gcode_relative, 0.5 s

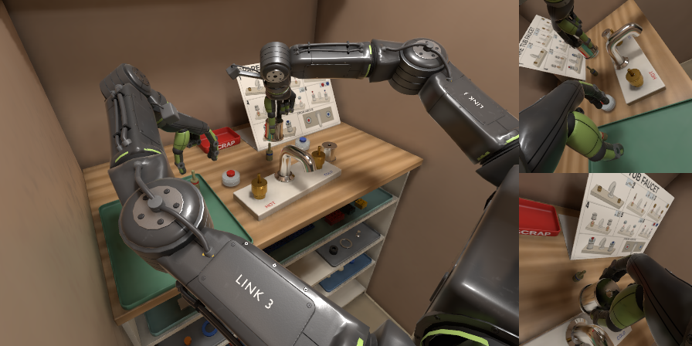R 611 -172 168, 0 0 -100, 58 -81 0, 44, tips 15 16 124, 24 75 125, 6 76 125, -10 41 58, -21 41 52. L 608 88 162, -1 -1 -100, -5 100 -1, 68, tips 15 -5 124, 24 -88 126, 6 -89 125, -10 -40 66, -21 -39 59. Base. Camera 111 354 505, 60 -56 -57, -69 -72 -1

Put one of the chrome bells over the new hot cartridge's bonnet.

T1 G91 G1 X-48.5 Y96.4 Z-1.6 A0.2 B0.0 C29.6 S28.9
T1 M100 (ring) -0.9 0.7 -0.5
T2 G91 G1 X-0.2 Y0.4 Z0.0 A0.0 B0.0 C0.0 S68.8
